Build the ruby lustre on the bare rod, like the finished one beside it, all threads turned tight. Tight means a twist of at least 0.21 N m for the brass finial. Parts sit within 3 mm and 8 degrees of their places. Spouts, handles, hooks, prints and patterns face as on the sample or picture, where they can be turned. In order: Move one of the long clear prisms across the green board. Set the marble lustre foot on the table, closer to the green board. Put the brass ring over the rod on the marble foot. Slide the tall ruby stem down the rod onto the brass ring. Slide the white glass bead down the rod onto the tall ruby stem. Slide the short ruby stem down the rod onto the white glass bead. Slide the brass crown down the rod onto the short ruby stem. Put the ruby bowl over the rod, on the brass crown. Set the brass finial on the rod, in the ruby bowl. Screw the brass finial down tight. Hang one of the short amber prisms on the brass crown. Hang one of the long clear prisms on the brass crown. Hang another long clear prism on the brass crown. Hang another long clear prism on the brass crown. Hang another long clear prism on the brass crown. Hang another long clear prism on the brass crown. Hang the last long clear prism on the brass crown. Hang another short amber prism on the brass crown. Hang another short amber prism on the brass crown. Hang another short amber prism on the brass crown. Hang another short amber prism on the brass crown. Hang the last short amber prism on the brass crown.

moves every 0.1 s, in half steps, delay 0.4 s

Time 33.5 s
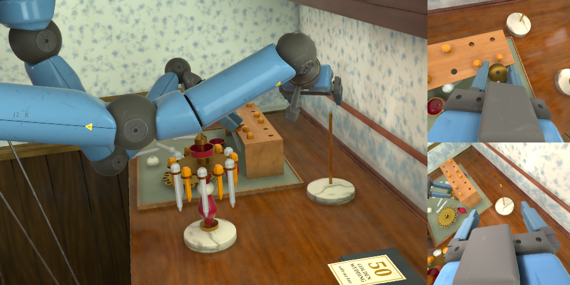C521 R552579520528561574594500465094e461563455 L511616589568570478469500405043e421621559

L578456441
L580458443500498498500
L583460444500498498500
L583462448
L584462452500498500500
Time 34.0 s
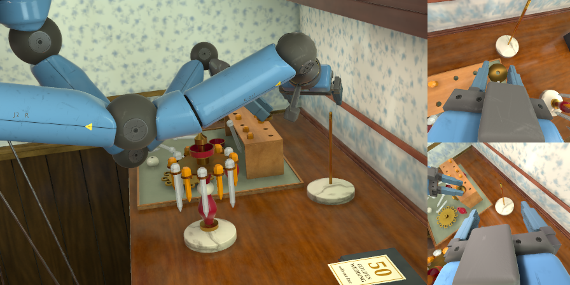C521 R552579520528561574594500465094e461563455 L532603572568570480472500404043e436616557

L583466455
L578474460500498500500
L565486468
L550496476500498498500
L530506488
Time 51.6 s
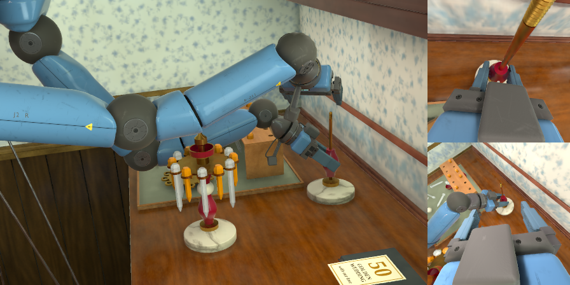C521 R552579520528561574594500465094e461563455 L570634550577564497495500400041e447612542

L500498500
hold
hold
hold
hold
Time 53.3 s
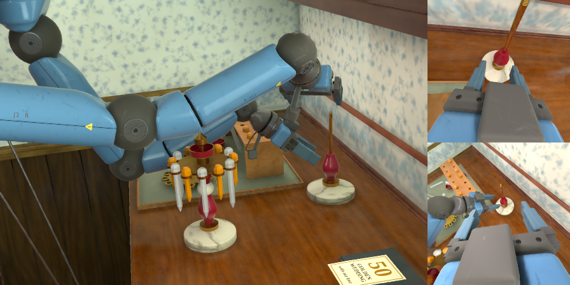C521 R552579520528561574594500465094e461563455 L555627552577564501502499400054e436618541

L414500538500462502500
L416500538498462502500
L418502537498462500500
L420504537500462500500
L420506539500462502500
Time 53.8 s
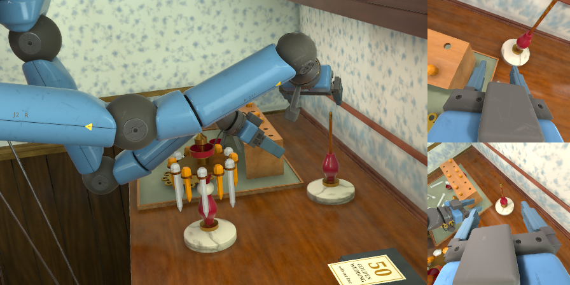C521 R552579520528561574594500465094e461563455 L531624561572564525534499406054e418625538

L420506539498462502500
L422508538500462502500
L422508540500460502500
L422508540500462500500
L422510538498462500500
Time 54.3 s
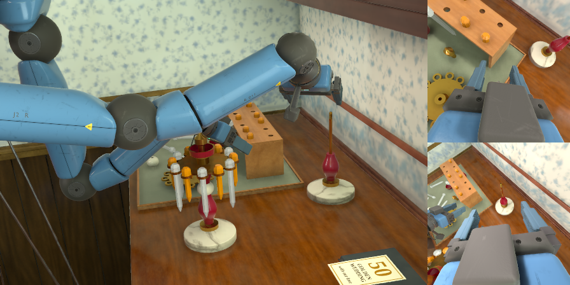C521 R552579520528561574594500465094e461563455 L508625571559565548564498423054e405627537

L424510536498462502500
L424510538500462502500
L426510537500462502500
L426512537498462502500
L428512537498462500500
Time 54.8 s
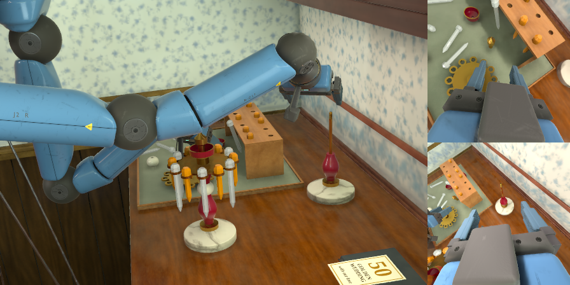C521 R552579520528561574594500465094e461563455 L486627582538567564587498451054e395627536

L430514537500462502500
L434518538500464502500
L439518539498464500500
L440520539498464502500
L446522537500464502500
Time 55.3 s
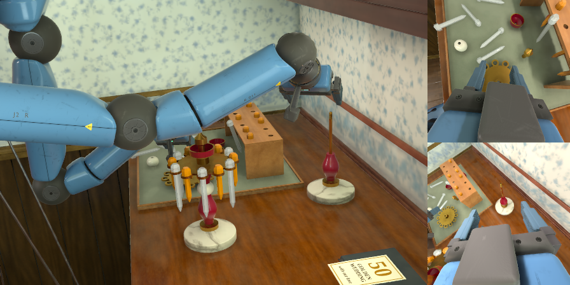C521 R552579520528561574594500465094e461563455 L466631592512568573599498486054e389627534

L455518532500470500500
L464514526500476500500
L477510517500484502500
L487506509500490502500
L495504503
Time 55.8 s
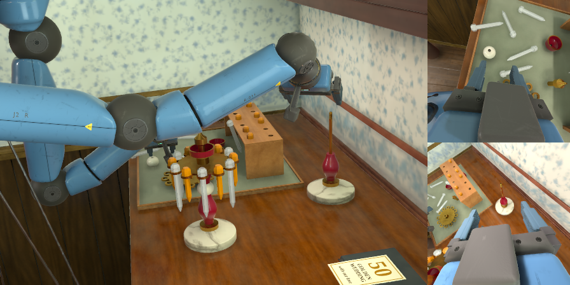C521 R552579520528561574594500465094e461563455 L449636603485568572598499520054e389627533

hold
hold
L500498500
hold
hold
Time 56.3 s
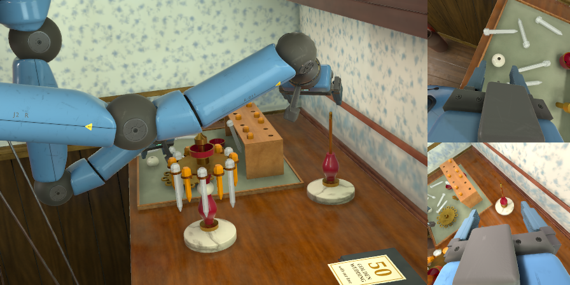C521 R552579520528561574594500465094e461563455 L443639607475568569594500534054e391627533

hold
L497504507
L497512513
L492520522
L489526529
L488530531
L489530529
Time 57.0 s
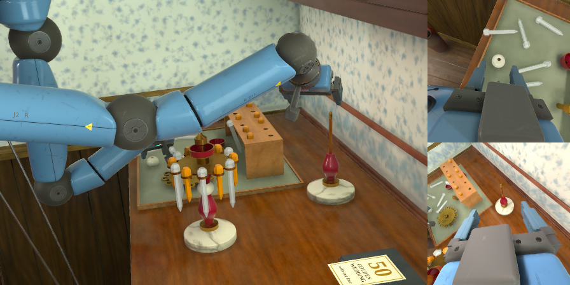C521 R552579520528561574594500465094e461563455 L443640609475568569594500534054e391627533

L490522522
L493516516
L496510511
hold
L500500502
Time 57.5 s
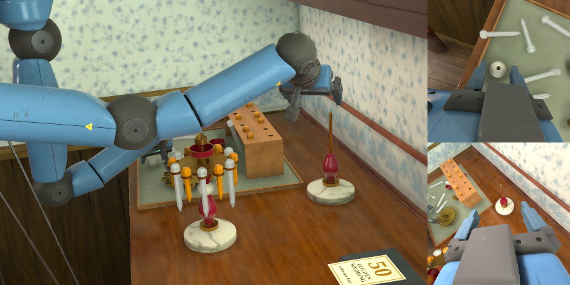C521 R552579520528561574594500465094e461563455 L440648616475568569594500534054e391627532

L500500500500500500467
hold
hold
hold
hold
hold
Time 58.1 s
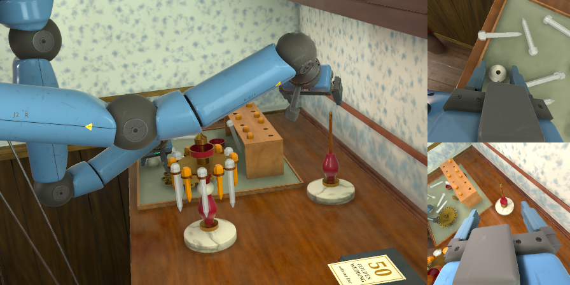C521 R552579520528561574594500465094e461563455 L440649618475568569594500534054e391627532

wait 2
L500492500
L502484500
L509474496500504498500
L520466490500510500500
L537458482500516500500
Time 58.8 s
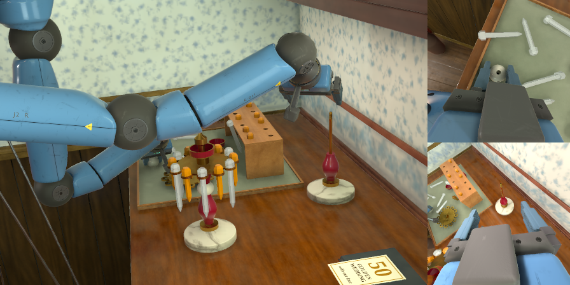C521 R552579520528561574594500465094e461563455 L439649618475568569594500534037e391627532

L556452476500524500500
L571456469500530500500
L582460463500534500500
L586462460500536500500
L588462460500538500500
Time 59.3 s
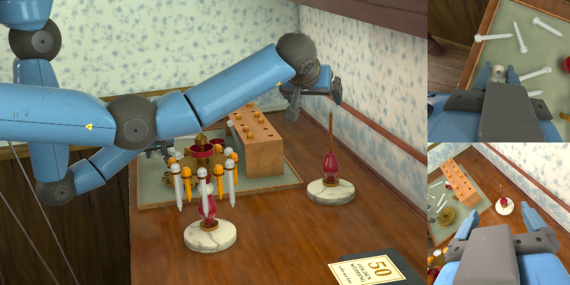C521 R552579520528561574594500465094e461563455 L444642616480568570596500527037e392627533

L590462459500538500500
L590464459500538498500
L589464457500538498500
L587462458500538500500
L587462458500538500500
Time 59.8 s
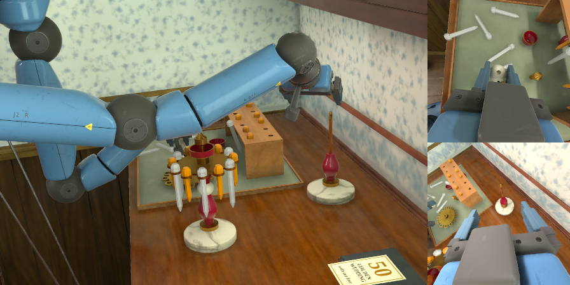C521 R552579520528561574594500465094e461563455 L467630606504568573600500495037e398627537

L587462456500538500500
L587462456500538500500
L587462456500538498500
L587462454500538498500
L587462454500538500500
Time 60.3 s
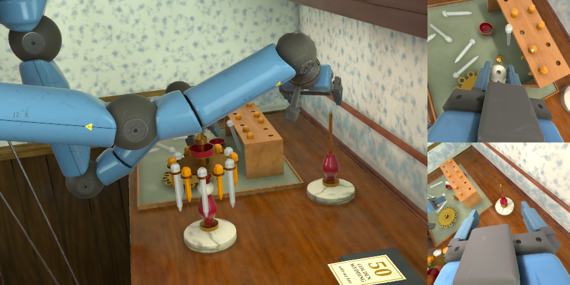C521 R552579520528561574594500465094e461563455 L492620594530568567591500459037e410626539

L587462454500538500500
L585462454500538498500
L584462452500538498500
L584462452500538500500
L584462452500536500500
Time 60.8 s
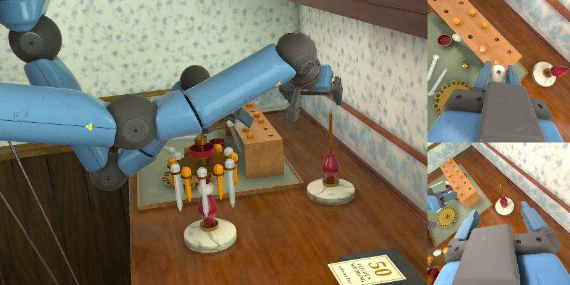C521 R552579520528561574594500465094e461563455 L516610581551568552571500429037e426622541

L584462452498538500500
L582462453498538500500
L580462453500536498500
L578466453500536498500
L573470459500534500500
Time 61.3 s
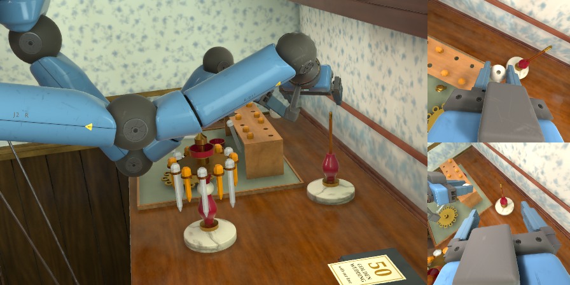C521 R552579520528561574594500465094e461563455 L540600568567568531541501409037e443614542

L558482466500528500500
L544496475500520498500
L527506484500512498500
L513512493500508500500
L504512497
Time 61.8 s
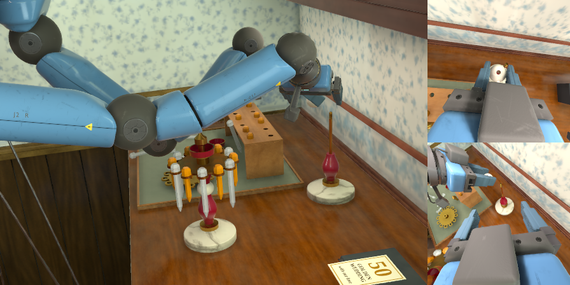C521 R552579520528561574594500465094e461563455 L563590554573568506508500400037e459602544

L500508500
L498504500
hold
hold
hold
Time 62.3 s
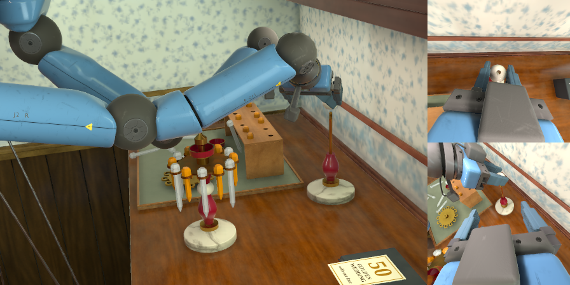C521 R552579520528561574594500465094e461563455 L570592550573568497496500400037e463599544

hold
L498500500
L498504500
L498506500
L498508500
L500510500
L500510500
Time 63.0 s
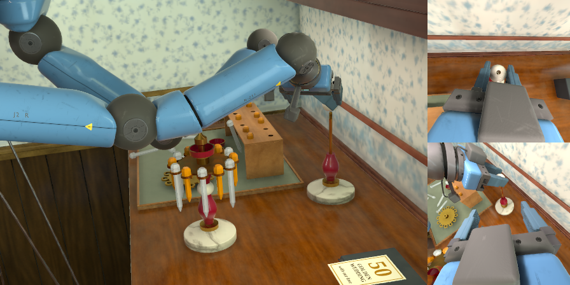C521 R552579520528561574594500465094e461563455 L570593550573568497496500400037e462599544

L500514498
L500518500
L502502500500500500500
L502502500498500502500
hold
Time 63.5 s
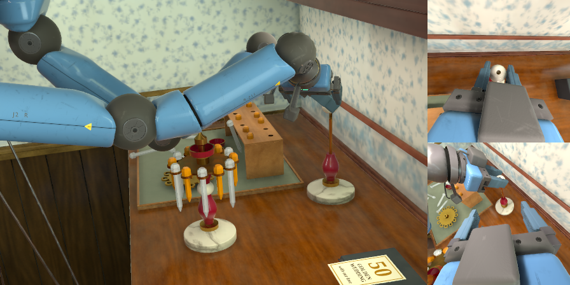C521 R552579520528560574594500465094e461563455 L569594550574567497496501400037e461600544

L498498500500500502500
hold
L498496498
hold
L496500499
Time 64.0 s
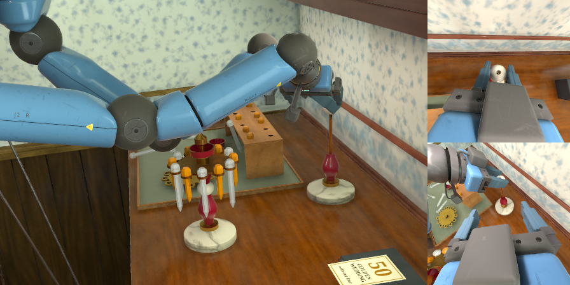C521 R552580520528561574594500465094e461563455 L570595550574568497496500400037e461600544

L494500499
L495500497
L497500495
L499498494
L502498498
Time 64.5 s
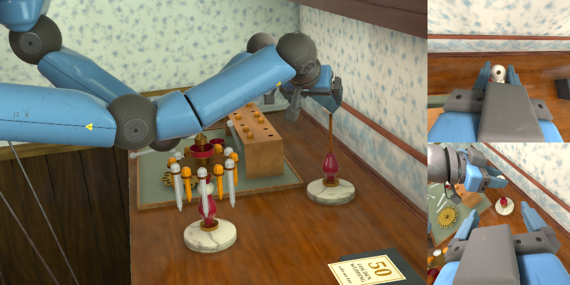C521 R552579520528561574594500465094e461563455 L570594550574567497496500400037e461600544

L502498500
L501498504
L499500504
L497500505
L495500503
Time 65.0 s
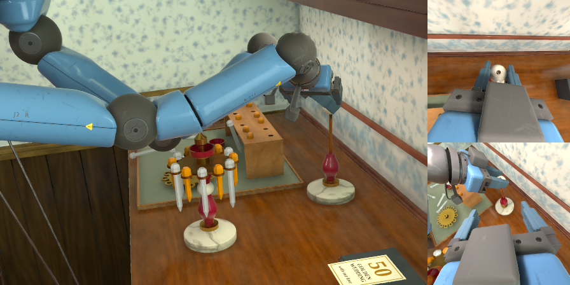C521 R552579521528561574594500465094e461563455 L570595550573568497496500400037e461600544

L494498499
L495498497
L499498496
L499500496
L500500498
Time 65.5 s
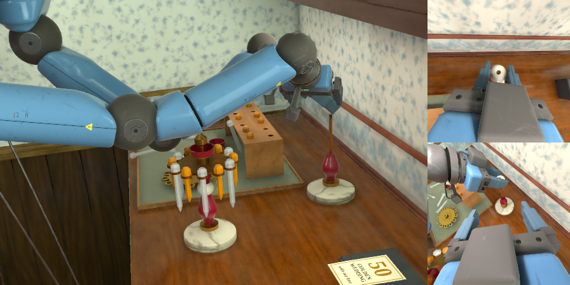C521 R552579520528561574594500465094e461563455 L570595550574568497496500400037e461600544

L500504500
L498506500
L498504500
hold
hold
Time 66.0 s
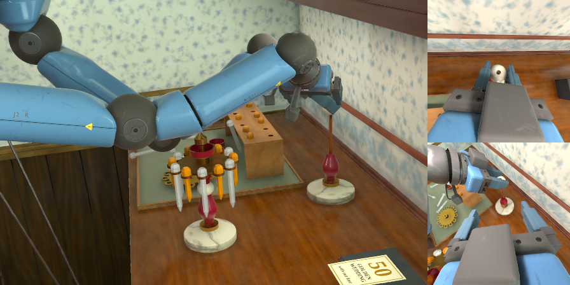C521 R552579520528561574594500465094e461563455 L570595550574568497496500400037e461600544

L498498500
L494498501
L492498500
L493498504
L497500507
L501500506
L503500504
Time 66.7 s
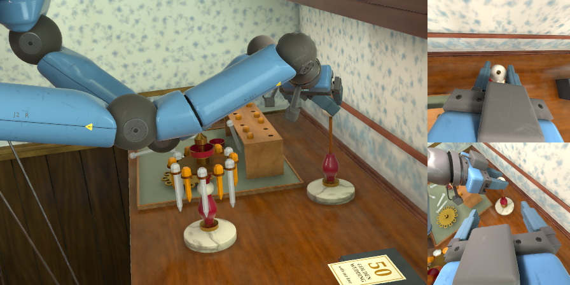C521 R552579520528561574594500465094e461563455 L570596550574568497496500400037e460601544

L504498499
L504498497
L499500494
L496500493
L495500495
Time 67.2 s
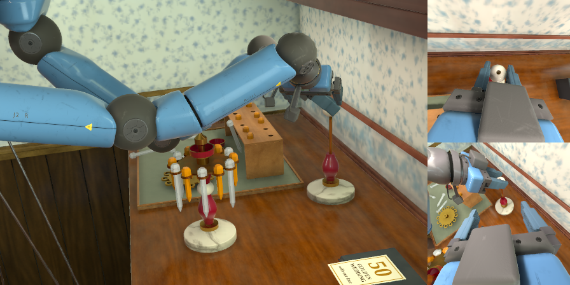C521 R552579520528560574594500465094e461563455 L570596550573568497496500400037e461601544

L492498500
L495498503
L499500504
L501500504
L500500502
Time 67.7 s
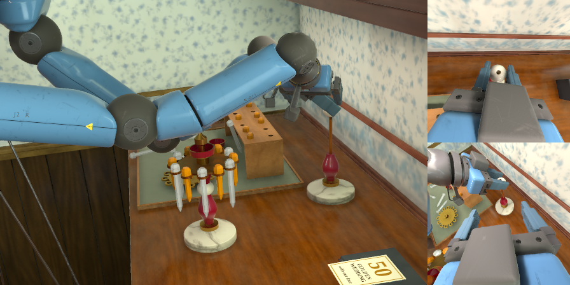C521 R552579521528561574594500465094e461563455 L570596550574568498496501400037e460601544

L498504500
L498508498
hold
L498500498
hold
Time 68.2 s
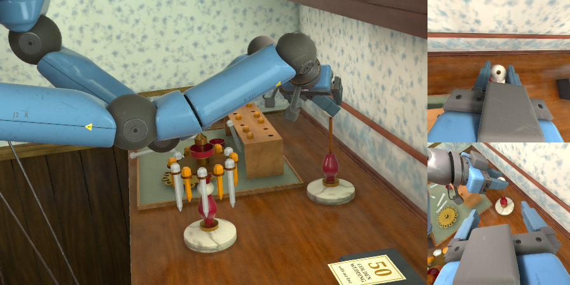C521 R552579520528561574594500465094e461563455 L570597550574568497496500400037e460601544

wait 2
L497498496
L499498496
L502498498
L500498500
L499498504
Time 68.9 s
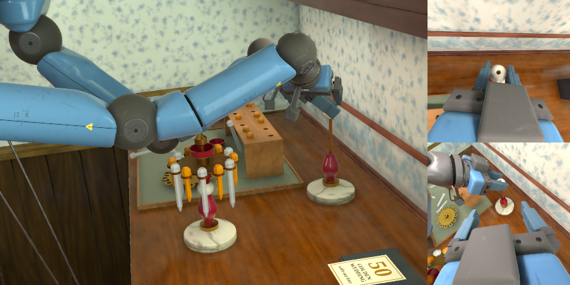C521 R552579520528561574594500465094e461563455 L570598550574568497496500400037e460602544

L499500504
L496500503
hold
L496498499
L495498497
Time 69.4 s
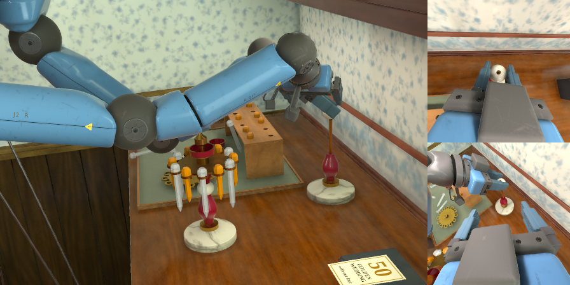C521 R552579520528561574594500465094e461563455 L570598550574568497496500400037e460601544

hold
L497500496
L500500500
hold
L500500502
L500502500
